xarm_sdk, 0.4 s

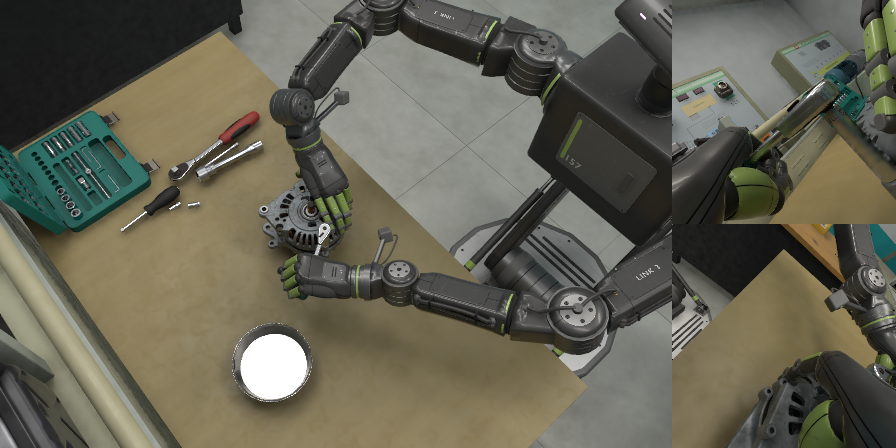R 439 -344 843, 2 -4 -100, 6 100 -4, 96, tips -8 -28 111, 25 91 127, 0 119 121, -18 127 109, -39 125 83. L 627 -252 858, 53 -47 -70, -45 55 -71, 0, tips 23 -67 106, 22 -46 62, 5 -40 64, -10 -37 60, -21 -36 57. Camera 855 181 1968, -30 -37 -88, -76 65 -1
right.set_servo_cartesian([439.3, -343.5, 842.6, -177.6, 1.4, 176.5])
right.set_gripper_position(850)
right.move_thumb(-7.6, -27.6, 111.1)
right.move_index(24.5, 90.9, 127.2)
right.move_middle(0.3, 119.5, 121.1)
right.move_ring(-17.5, 126.6, 108.6)
right.move_little(-38.5, 124.8, 83.4)
left.set_servo_cartesian([627.2, -251.6, 858.1, -135.0, 4.5, -136.5])
left.set_gripper_position(0)
left.move_thumb(23.3, -67.5, 105.5)
left.move_index(21.7, -46.1, 62.3)
left.move_middle(5.4, -39.6, 63.8)
left.move_ring(-10.0, -37.0, 59.7)
left.move_little(-21.1, -35.9, 57.4)

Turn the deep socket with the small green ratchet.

right.set_servo_cartesian([439.2, -342.5, 833.7, -177.6, 0.9, 172.0])
right.move_thumb(-1.2, 1.1, 123.4)
right.move_index(23.5, 83.0, 127.9)
right.move_middle(-4.4, 109.7, 123.9)
right.move_ring(-19.9, 110.0, 115.6)
right.move_little(-39.3, 125.1, 82.5)
left.set_servo_cartesian([630.9, -250.6, 855.3, -134.5, 5.6, -132.7])
left.move_thumb(25.8, -84.0, 90.5)
left.move_index(21.0, -42.2, 63.5)
left.move_middle(5.4, -39.7, 63.6)
left.move_ring(-10.0, -38.4, 58.2)
left.move_little(-22.0, -37.5, 53.1)
